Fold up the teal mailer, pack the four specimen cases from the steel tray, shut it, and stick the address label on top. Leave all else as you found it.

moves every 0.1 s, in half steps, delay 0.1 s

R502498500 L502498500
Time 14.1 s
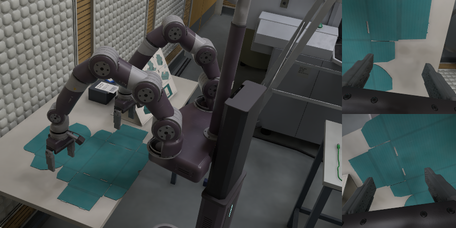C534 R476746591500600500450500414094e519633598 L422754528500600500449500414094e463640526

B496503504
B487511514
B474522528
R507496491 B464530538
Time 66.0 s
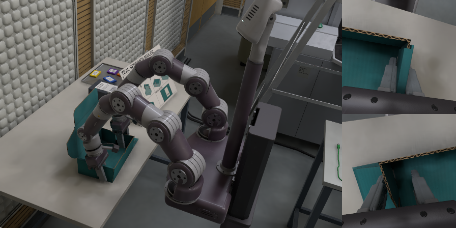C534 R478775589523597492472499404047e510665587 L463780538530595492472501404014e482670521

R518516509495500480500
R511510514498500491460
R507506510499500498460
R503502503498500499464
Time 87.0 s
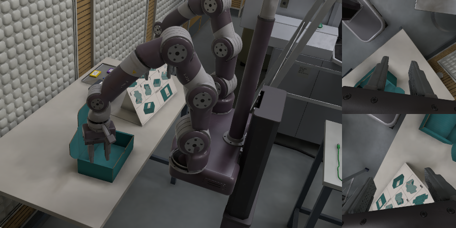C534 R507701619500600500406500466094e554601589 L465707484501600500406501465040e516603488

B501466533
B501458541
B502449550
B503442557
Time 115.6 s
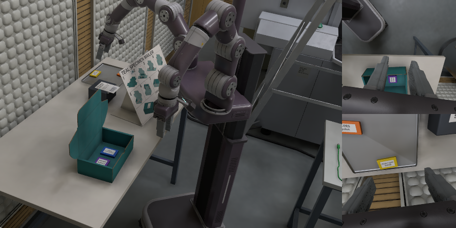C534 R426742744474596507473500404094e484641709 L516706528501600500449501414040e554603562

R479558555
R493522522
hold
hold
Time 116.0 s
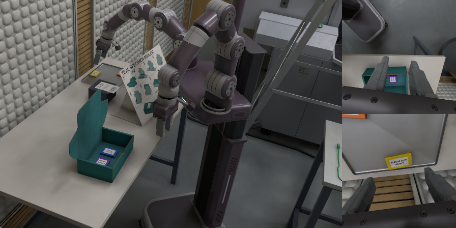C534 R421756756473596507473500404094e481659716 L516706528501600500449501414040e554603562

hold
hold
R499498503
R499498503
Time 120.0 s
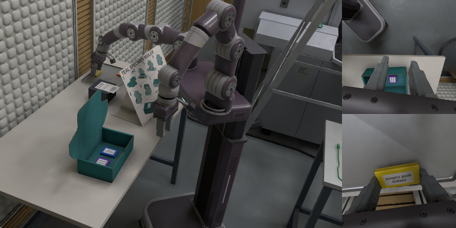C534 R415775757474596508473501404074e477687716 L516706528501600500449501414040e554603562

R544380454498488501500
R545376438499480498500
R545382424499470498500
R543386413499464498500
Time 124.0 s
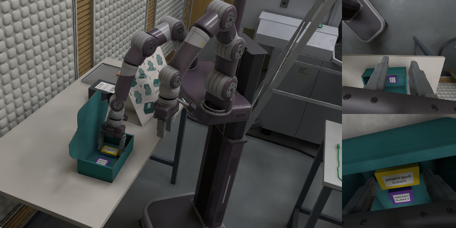C534 R463777577492597475596501472088e490660616 L517706527501600500449501414040e555603563

hold
hold
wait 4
R501498504
hold
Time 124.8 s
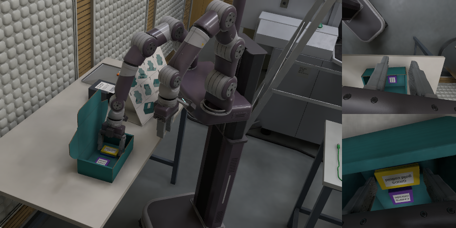C534 R463777577492596475596501472088e490660616 L517706527501600500449501414040e555603563

hold
hold
R508440502
R516382506e516388506 Le500502500
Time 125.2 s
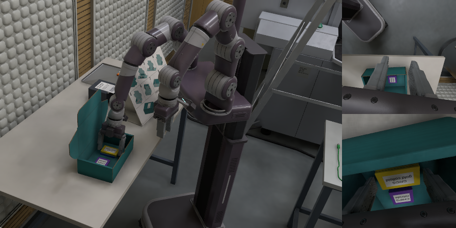C534 R463777577492596475596501472088e490660616 L517706527501600500449501414040e555603563

R521356517e525364522 Le500504500
R522360533e531374539 Le500504500
R519366553502500499500
R516374571
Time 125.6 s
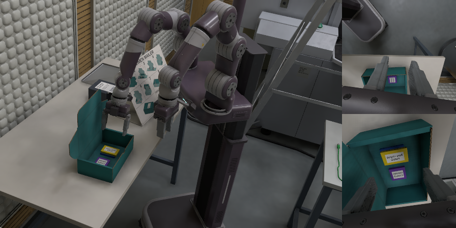C534 R467748581491596474596501472088e496636621 L517706527501600501449501414040e555603563

R516384588
R514392599502500499497
R512398608503502498500
R511404613505502497497
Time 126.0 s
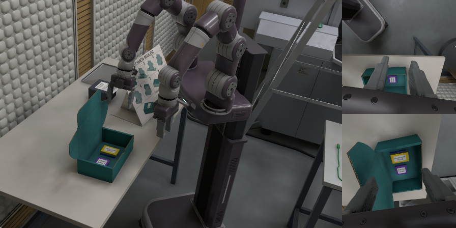C534 R469724598491596475596501472085e505615638 L517706527501600501449501414040e555604563

R504416620508504497500
R495430629509506496497
R485448635509506496500
R476462639509506496497
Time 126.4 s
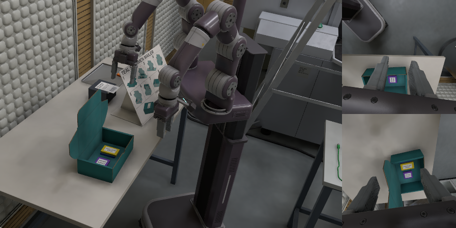C534 R469708623492597478595500469079e517603655 L517706527501600501449501414040e555604563

R468480642509506496500
R462492644509506496497
R459500643509506496500
R456502643509506496497
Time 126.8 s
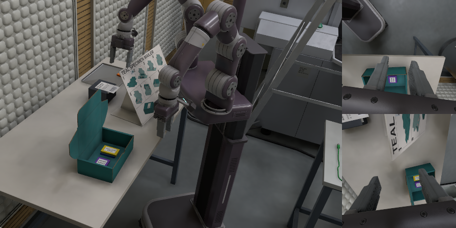C534 R461704652494598483594499465073e518602665 L517706527501600501449501414040e555604563

R456504643509506499500
R458504644509506499497
R459504643511508498500
R462508644511508498497
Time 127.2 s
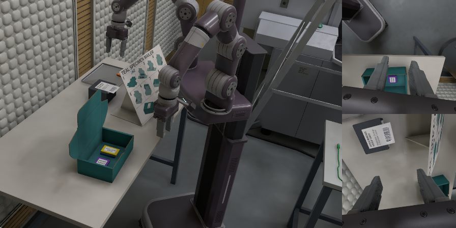C534 R453705677495599486592499462067e510605673 L517706527501600500449501414040e555604563

R470520641509506499500
R478532643508506497497
R490548639508506497500
R502562631509506499497
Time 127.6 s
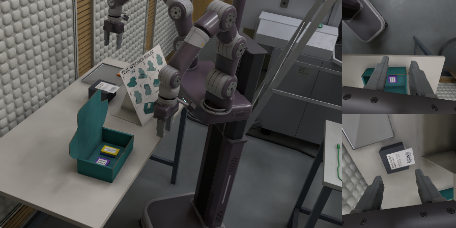C534 R446710709498600491590498457061e500612686 L516706527501600500449501414040e555604563

R513576624509506499500
R521584616511506498500
R526592613511506498500
R529594611509506499500
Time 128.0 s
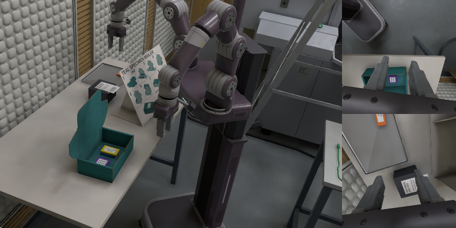C534 R448726734499600496589499454058e493624701 L516706528501600500449501414040e555604563

R529594611507506500500
R528592609506504501497
R529592608
R528586602503500501500
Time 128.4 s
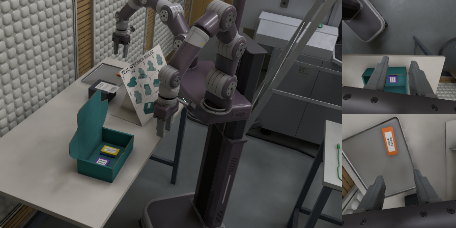C534 R453745757500600499587499451055e491641717 L516706528501600500449501414040e555604563

R519556564
R510522525
hold
hold
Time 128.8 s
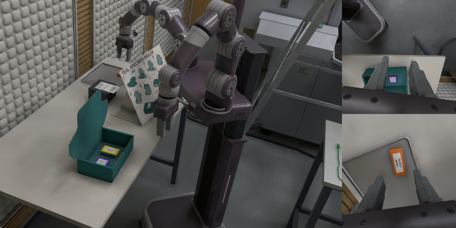C534 R456755768500600499587500451055e492656726 L516706528501600500449501414040e555604563

hold
hold
hold
hold
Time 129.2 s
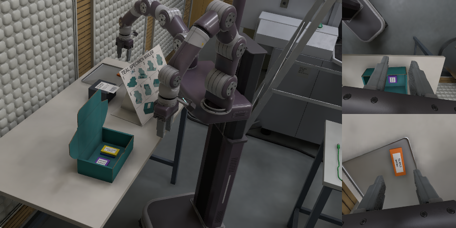C534 R456755768500600500587500451055e492656726 L516706528501600500449501414040e555604563

hold
hold
R499542498
R496584501
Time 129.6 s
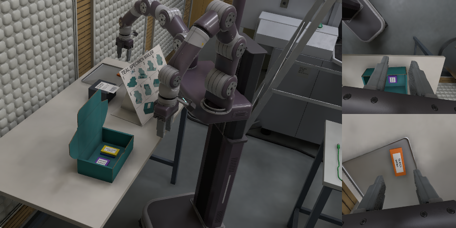C534 R456756768500600500587500451055e492656726 L517706527501600500449501414040e555604563

R496602501
R497590502
R500570500
R502546499
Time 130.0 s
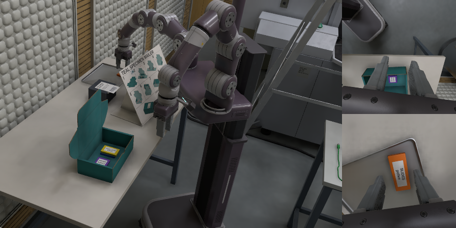C534 R455776769500600499587499451055e490672728 L516706528501600500449501414040e555604563

R501522497
hold
R502498499
R502498499500500500497
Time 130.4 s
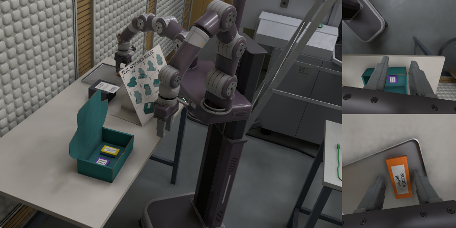C534 R455780768500600500587500451055e489678728 L517706527501600500449501414040e555604563

hold
R502498499500500500497
hold
R502498499500500500497
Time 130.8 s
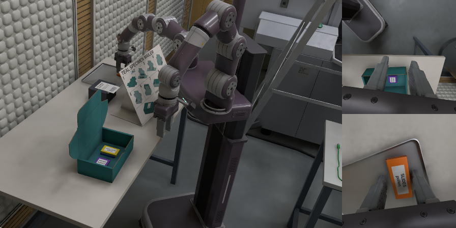C534 R455780768500600500587500451049e489678728 L516706528501600500449501414040e555604563

R502498499
R502498499500500500497
hold
R502498499501500502497
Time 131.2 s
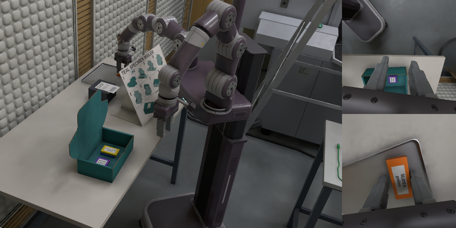C534 R455780768500600500587500451043e489678728 L516706528501600500449501414040e555604563

hold
R503498498500500500497
R502496499
R502496499500500500497
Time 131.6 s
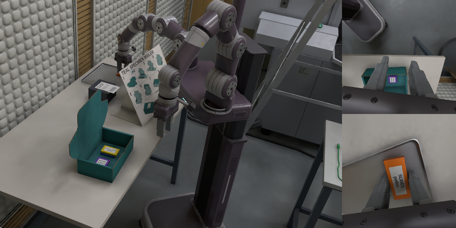C534 R455780768500600500587500451037e490678728 L517706528501600500449501414040e555604563

hold
R502498499500500500497
hold
hold
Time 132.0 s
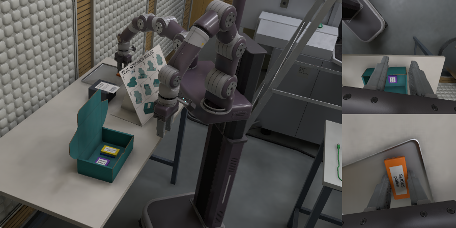C534 R455780768500600500587500451033e489678728 L516706528501600500449501414040e555604563

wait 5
R502498496
hold
hold
hold
R504440488
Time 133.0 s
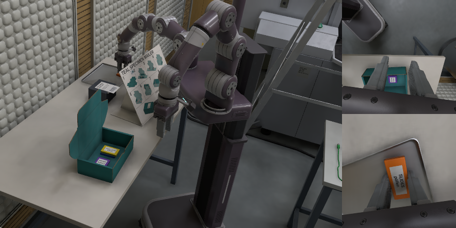C534 R455780768500600500587500451033e489678728 L517706528501600500449501414040e555604563

R504384473
R498358453501506502500
R493368430500512500500
R485378414499520498500
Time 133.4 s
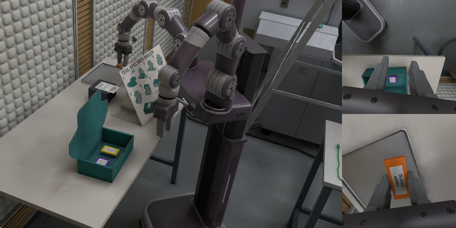C534 R454759762499600501586501448033e490658724 L517706528501600500449501414040e555604563

R480388402499528498500
R477394398497532499500
R478396396497532499500
R479394394497532499500
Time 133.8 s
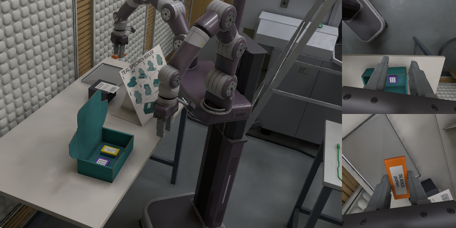C534 R450737742499600501574501433033e490635710 L516706528501600500449501414040e555604563

R481396392497532499500
R484400387497532499500
R491410383497530499500
R501424374499530498500
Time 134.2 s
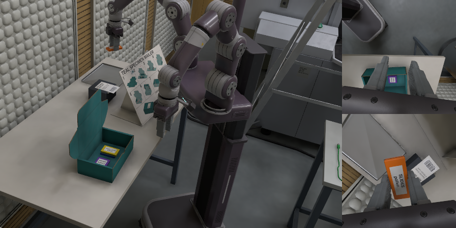C534 R446716720499600501557501418033e495619694 L516706527501600500449501414040e555604563

R514440367499532498500
R527456361497532499500
R536472357497532499500
R544486357497532499500
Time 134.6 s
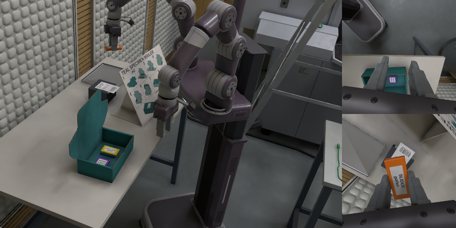C534 R449706692500600501538501407033e503609678 L516706527501600500449501414040e555604563

R547494359497532499500
R549494361497532499500
R547496359497532499500
R547496359497530499500
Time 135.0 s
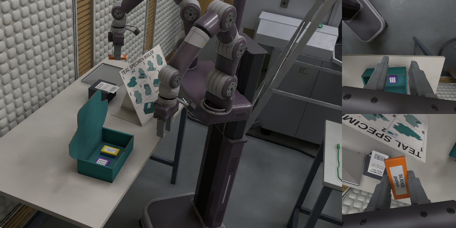C534 R458704664500600502516502401033e512604667 L517706527501600500449501414040e555604563

R546498358497530499500
R542504358496532501500
R536514360494532499500
R524526361496532498500
